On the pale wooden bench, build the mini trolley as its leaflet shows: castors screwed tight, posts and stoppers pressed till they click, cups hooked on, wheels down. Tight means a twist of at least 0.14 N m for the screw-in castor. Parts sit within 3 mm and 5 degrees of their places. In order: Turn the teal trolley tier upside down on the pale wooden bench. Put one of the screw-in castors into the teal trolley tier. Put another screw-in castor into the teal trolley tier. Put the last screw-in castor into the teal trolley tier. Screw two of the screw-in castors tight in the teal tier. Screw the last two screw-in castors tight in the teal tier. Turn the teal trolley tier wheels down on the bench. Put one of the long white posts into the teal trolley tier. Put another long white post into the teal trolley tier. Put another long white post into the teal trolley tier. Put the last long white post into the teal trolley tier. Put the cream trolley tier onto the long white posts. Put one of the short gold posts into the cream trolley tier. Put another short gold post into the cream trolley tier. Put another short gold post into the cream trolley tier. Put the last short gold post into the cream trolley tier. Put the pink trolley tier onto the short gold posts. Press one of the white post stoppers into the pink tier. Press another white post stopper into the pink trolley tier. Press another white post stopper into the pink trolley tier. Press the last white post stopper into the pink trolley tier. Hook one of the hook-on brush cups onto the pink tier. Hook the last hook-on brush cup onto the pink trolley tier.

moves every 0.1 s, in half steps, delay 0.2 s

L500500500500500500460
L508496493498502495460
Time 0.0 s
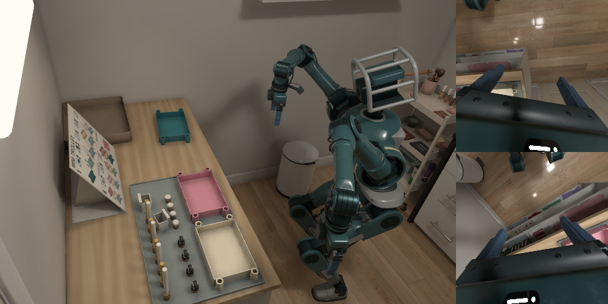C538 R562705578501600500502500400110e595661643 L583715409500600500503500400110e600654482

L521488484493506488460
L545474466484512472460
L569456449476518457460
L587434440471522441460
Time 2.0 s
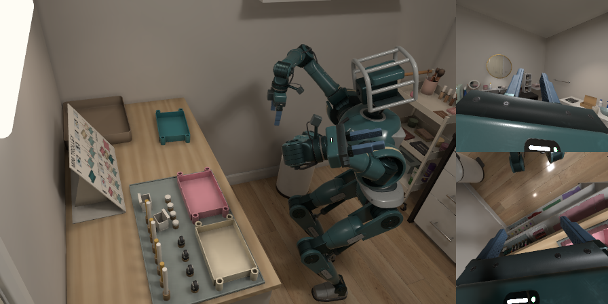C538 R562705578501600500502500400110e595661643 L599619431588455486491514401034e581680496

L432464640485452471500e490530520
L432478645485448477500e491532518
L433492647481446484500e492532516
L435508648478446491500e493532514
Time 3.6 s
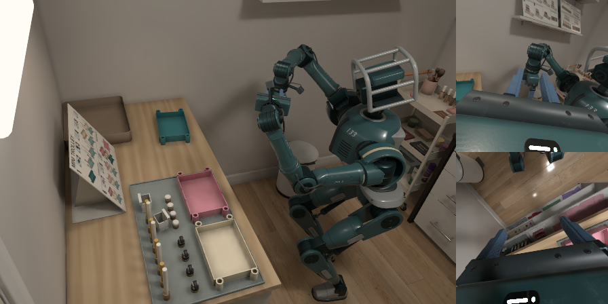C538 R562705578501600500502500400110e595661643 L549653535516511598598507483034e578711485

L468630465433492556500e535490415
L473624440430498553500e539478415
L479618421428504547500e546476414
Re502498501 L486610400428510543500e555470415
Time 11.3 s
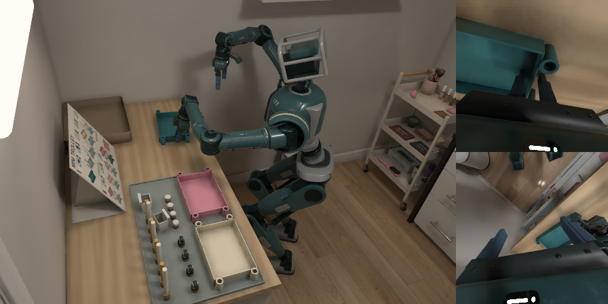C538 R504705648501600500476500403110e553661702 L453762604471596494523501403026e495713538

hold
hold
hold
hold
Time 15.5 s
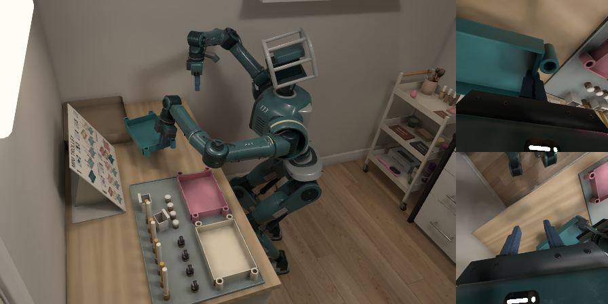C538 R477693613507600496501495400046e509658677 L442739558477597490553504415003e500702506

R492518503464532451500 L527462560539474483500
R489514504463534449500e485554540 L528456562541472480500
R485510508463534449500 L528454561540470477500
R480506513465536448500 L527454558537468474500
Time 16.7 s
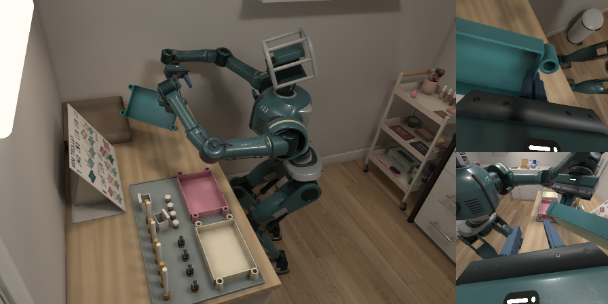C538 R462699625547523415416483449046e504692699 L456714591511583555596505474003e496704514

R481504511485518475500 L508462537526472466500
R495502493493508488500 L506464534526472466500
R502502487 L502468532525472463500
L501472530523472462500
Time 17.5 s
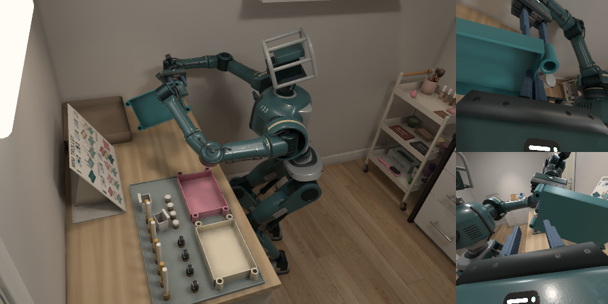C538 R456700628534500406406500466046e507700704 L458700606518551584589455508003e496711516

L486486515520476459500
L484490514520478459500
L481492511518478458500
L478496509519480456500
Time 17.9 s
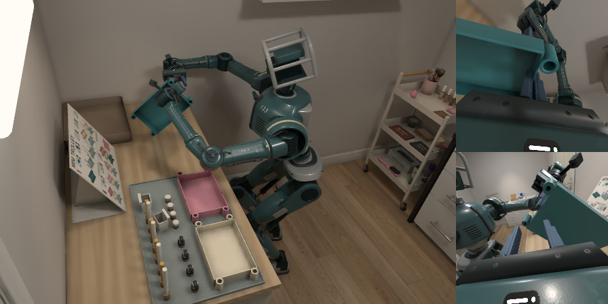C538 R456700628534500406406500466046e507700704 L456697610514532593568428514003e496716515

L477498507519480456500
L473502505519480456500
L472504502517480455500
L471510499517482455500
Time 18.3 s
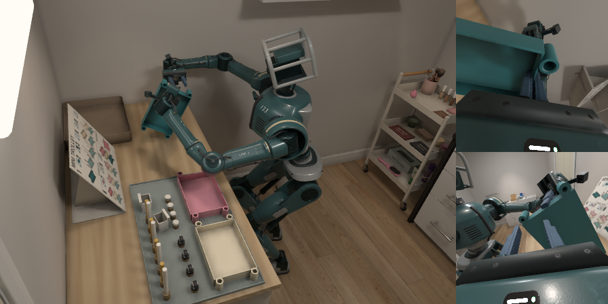C538 R456700628534500406406500466046e507700704 L451696612508516598540409511003e497722515

L472514498517484460500
L477522498513488469500
L485526499510490476500
L491524500504494487500
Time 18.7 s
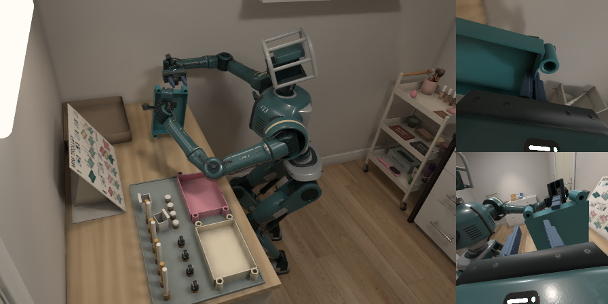C538 R456700628534500406406500466046e507700704 L445699612498502600509400502003e499728514

L497520501
L498510499
L500504500
L500500500501500498500
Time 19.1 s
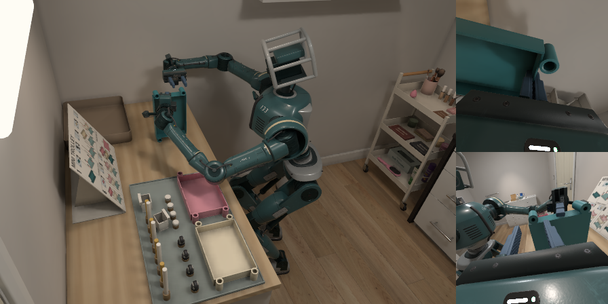C538 R456700628534500406406500466046e507700704 L444703612495500600500400500003e500732513

hold
hold
hold
R502500492500500500495
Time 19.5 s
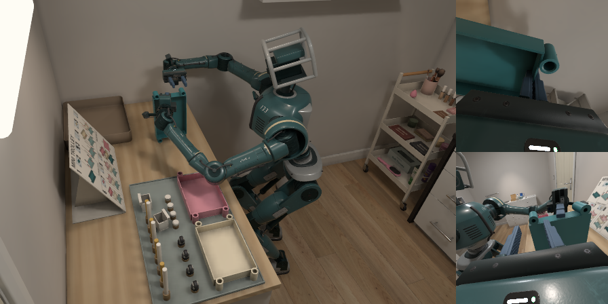C538 R456700628534500406406500466046e507700704 L444704612495500600500400500003e501732513

R502500481
R507500468498498499500
R510500456
R515500452e495494493
R516500452
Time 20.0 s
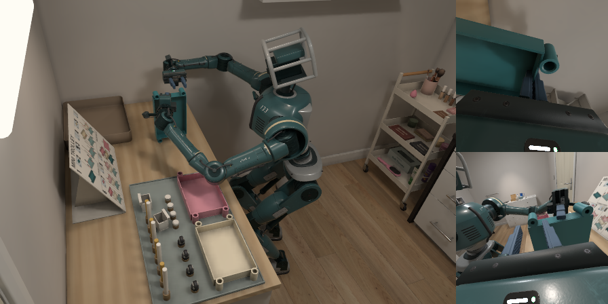C538 R456700624535500406406500465041e507701704 L444704612495500600500400500003e501732513

R516500459
R513500469
R508500479
R506500487
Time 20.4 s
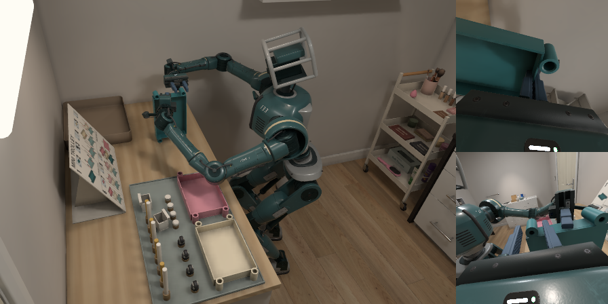C538 R460700615535499406406500465041e505700702 L444704612495500600500400500003e501732513

hold
hold
hold
R500500500501500498460
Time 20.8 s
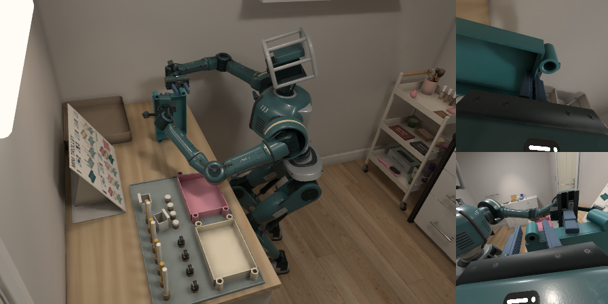C538 R461700612535499406406500465041e505700702 L444704612495500600500400500003e501732513

R500500500501500498460
R500500500500500500464
hold
hold
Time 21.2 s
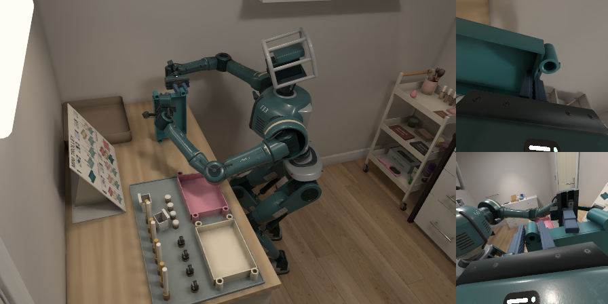C538 R461700612535499406406501465024e505700702 L444704612495500600500400500003e501732513

hold
hold
hold
L500500500500500500523
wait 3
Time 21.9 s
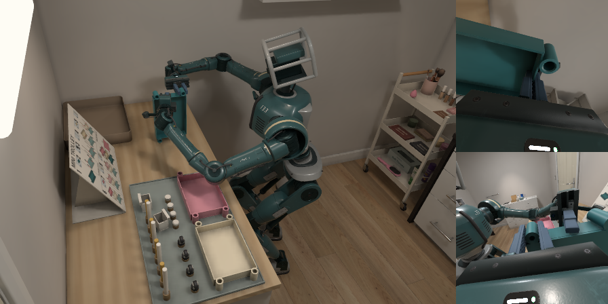C538 R461700612535499406406501465024e505700702 L444704612495500600500400500008e501732513

hold
hold
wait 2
L504500491
L510500480
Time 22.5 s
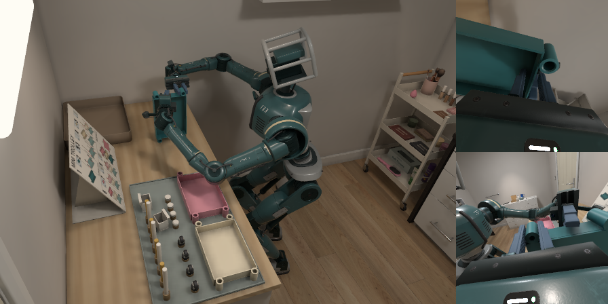C538 R461700612535499406406501465024e505700702 L444704612495500600500400500026e501732513

L516500463
L522500451496502503500
L536504444488504507500
R501498498502500501500 L550510447477508515500
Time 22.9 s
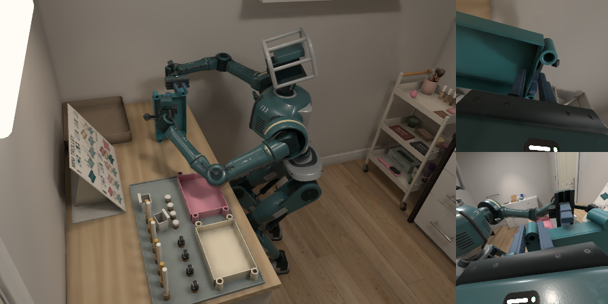C538 R461700612535499406406501465024e505700702 L446704607495500600500400500026e502733510

R503500488505500503500 L566522452460514523500
R510500474511500505500 L576534454446520529500
R517502455521500508500 L580544445436520531500
R523504438530500512500e493452479 L576552430431520531500
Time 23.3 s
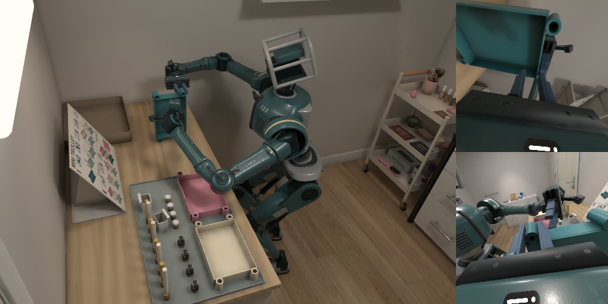C538 R461700610535502406406501465024e505699702 L457707596500521598513403521026e507729498

R526510428535500515500e492444471 L569556413431516527500
R526514428535500515500e491442464 L563556402434512521500
R526520433535500515500 L558550395438508517500
R526526433537500516500 L553544390443508512500
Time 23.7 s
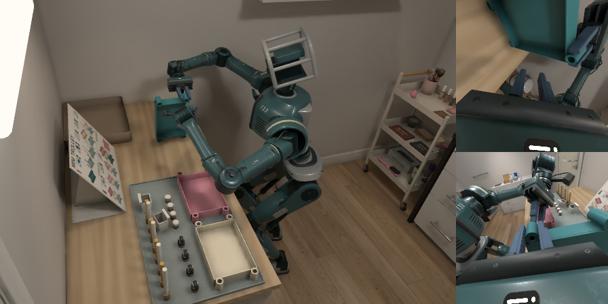C538 R466702597534525409406501465024e504691698 L472718580503564577536427559026e512716487

R524534436537502516500 L552540388449506509500
R523540440537502516500 L555536387453502506500
R522544446538500514500 L560534387454500504500
R518550449538500514500 L565530389457500501500
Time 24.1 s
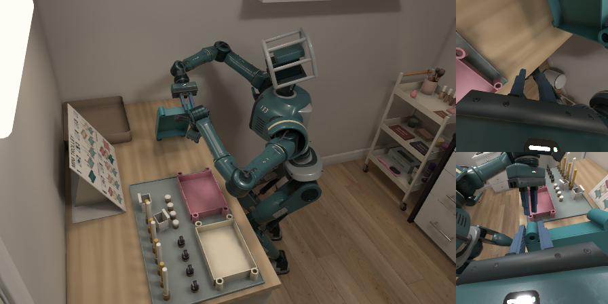C538 R471708584530551419406501466024e501680688 L484727557499588547544458580026e522709477

R516556452537500516500e500446422 L570528394461500499500
R517560455537500516500 L575528396462500497500
R517564461537500516500 L573526409466500497500
R512570466537500516500 L566522423473500496500
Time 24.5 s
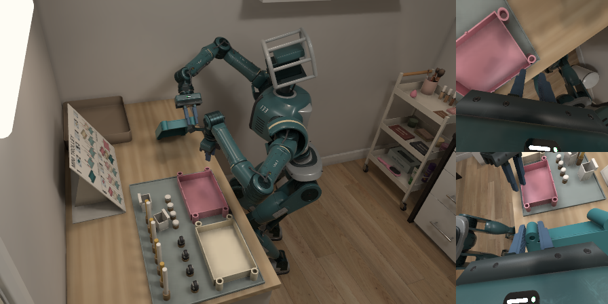C538 R475719573524573436406501465024e500669674 L497733535497598519544484589026e537707468

R510574469537500516500 L550516448482500496500
R511578472539500517500 L533510469488500497500
R510580476539502517500e516484394 L516506486
R507582481537502516500e518494395
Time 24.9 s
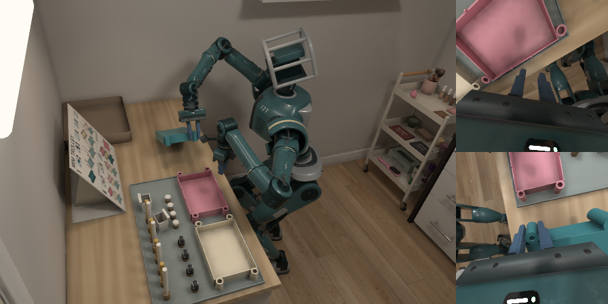C538 R478734566516589458406501465024e501663656 L510737521499600502544499590026e551706463

R506584487537500516500e511514405
R505580489535500515500e501532420
R503566493528500511500e493538441
R503552495521500508500e493534459
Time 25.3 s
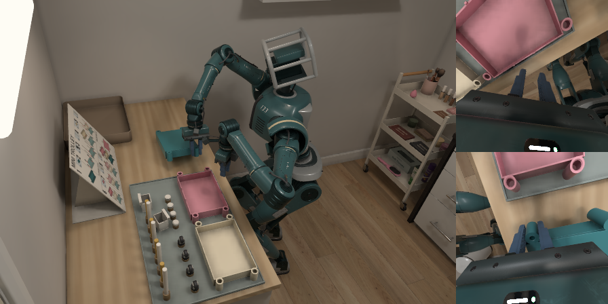C538 R480752563506599484406500466024e503663635 L511738520500600500543500590026e553706462

R501538498513500506500e493528474
R501526498507500503500e494520486
R500516500504500502500e493514497
R501512498e493512501
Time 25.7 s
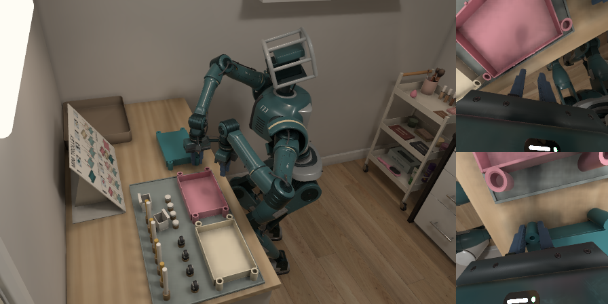C538 R480762562501600499406500466024e502670624 L511738520500600501543500590026e553706462

Re495508502
hold
hold
R500510500499500502500
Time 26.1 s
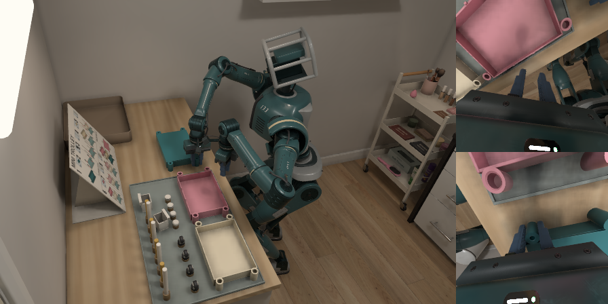C538 R480762562501600500406501466024e501672624 L511737520500600501543500590026e553706462

hold
R500508500
R500504500
R497502501500500500512e495508506 L500500500
Re493510505
hold
R500498500
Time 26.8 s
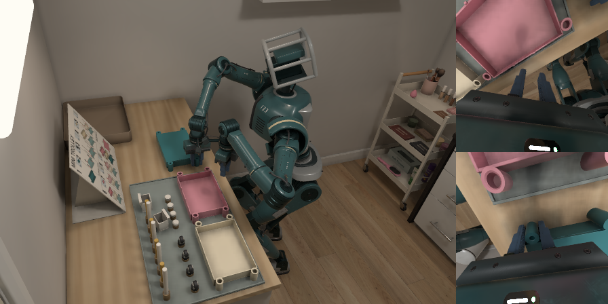C538 R480763562501600500406501466031e501673625 L511738520500600501543500590026e553706462

hold
hold
R500490500 L494500490499490502508
R500480500e497498510 L487502476500478504500
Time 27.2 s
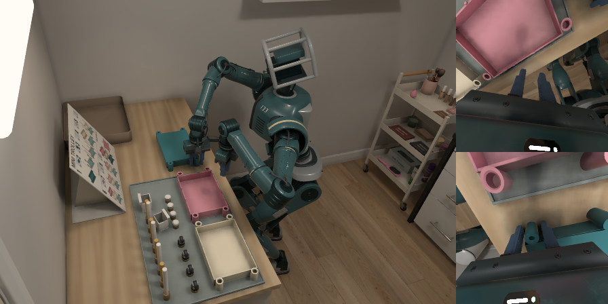C538 R480763562500600500406500466036e500673625 L511738520500600501543500590026e553706462

R502462501e494496517 L474502456501458507500
R501450503 L464502438502440510500
R501440516 L454502422500424513500
R505438531 L448502410499414515500
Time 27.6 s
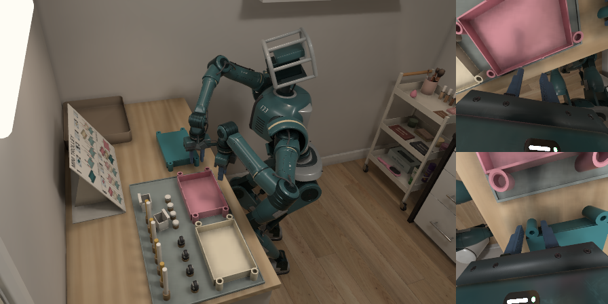C538 R480757562500600500406500466036e500673627 L507738513496600500523501597034e557706461

R505444558 L446502405497410514500
R506452579 L446502405495410515500
R509462600 L449502404491410514500
R510466612e521462604 L451502405489410513500
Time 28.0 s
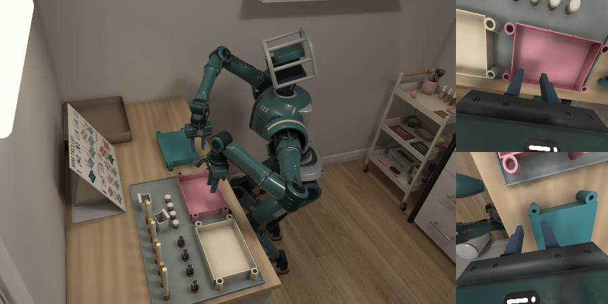C538 R481745571500600500406500466036e501666635 L497738495488599494463501593034e564706460

R511468619e528466607 L452502403488410510500
R512468617 L452502403487410509500
R511470619502500501500 L453504404486410506500
R509470618 L454504407484412506500e439504510
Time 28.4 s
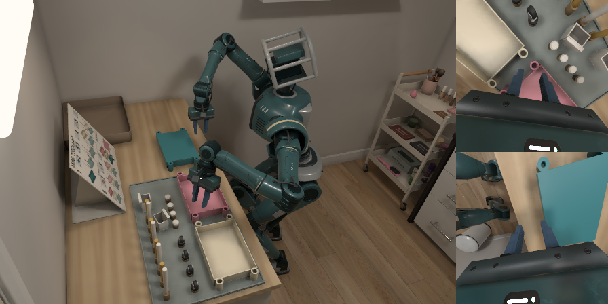C538 R483738593500600499406500466036e505658657 L487739475488597479415501552034e561707461

R508472606 L459506411485416504500e433500514
R509476591 L462510419486422502500
R508484566 L472520439489440499500
R504490542 L480526459492460498500
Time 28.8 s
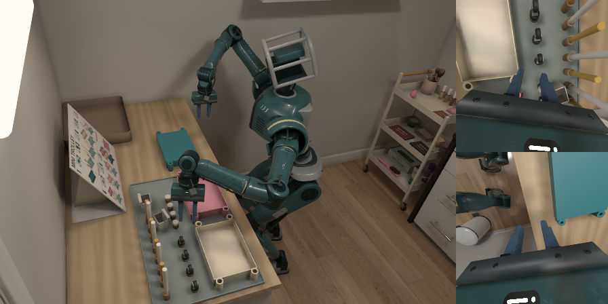C538 R485732616499600499406499465036e513656680 L478740456503594466400501492034e549708463

R501496521e513496511 L490526480494478499500
Re505494498 L495522493
hold
hold
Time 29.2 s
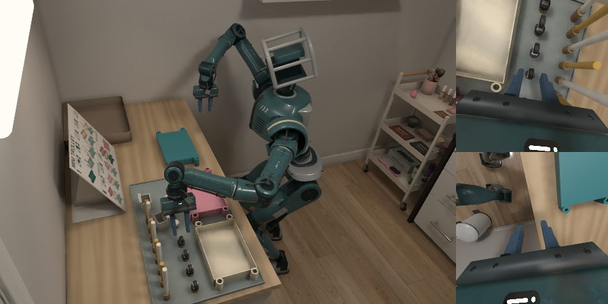C538 R486730624500600500406500466036e518657689 L475745448514592463406500466034e541710466

hold
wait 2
L499510502502500501497
L499520502
L499536502
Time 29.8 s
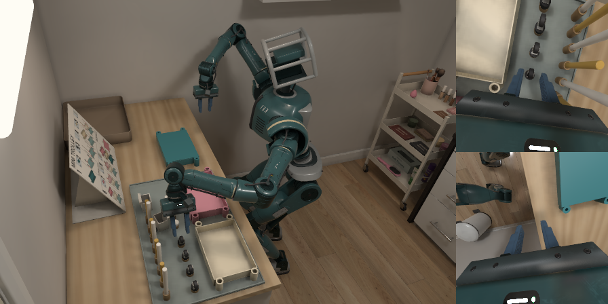C538 R486730623500600500406500466036e518656688 L474746448513592463406500467034e541710466

L499546502
L501546503
L499538502
L500524500
